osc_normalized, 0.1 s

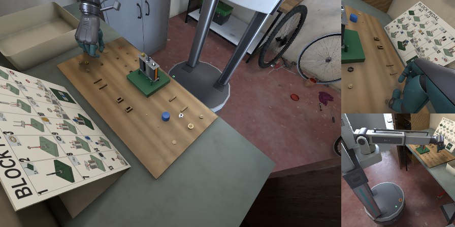R 731 -238 879, 1 3 -100, 89 45 2, 4, tips 17 31 104, 19 64 105, 6 36 87, -8 32 78, -18 32 70. Base. Camera 1009 247 1325, -46 -21 -86, -57 81 11

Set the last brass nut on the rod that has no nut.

[0.050, -0.108, -0.052, -0.005, -0.003, 0.075, 0.92, 0.000, 0.000, 0.000, 0.000, 0.000, 0.000, 0.000, 0.000, 0.000, 0.000, 0.000, 0.000, 0.000, 0.000, 0.000, 0.000, 0.000, 0.000]
